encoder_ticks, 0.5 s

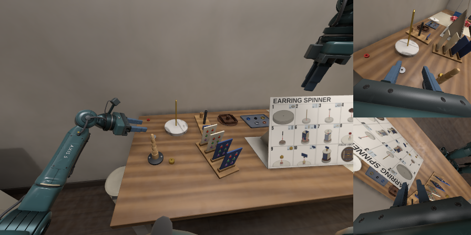R joints -27 133 28 67 -54 99 124, 458 -467 1200, 0 0 -100, -83 56 0, 23. L joints 37 24 -17 93 -106 73 -38, 572 111 987, 39 -78 -49, -90 -45 0, 54. Torso joints 390. Base. Head -5 34. Camera 117 -8 1336, 82 -8 -57, -9 -100 0
1741,3556,2369,2809,1437,3173,3458,23,2471,2326,1852,3102,846,2883,1612,54,390,0,0,2048,1987,2440

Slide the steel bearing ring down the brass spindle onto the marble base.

1741,3556,2369,2808,1438,3174,3458,23,2497,2261,1790,2948,757,2823,1561,54,390,0,0,2048,1987,2440
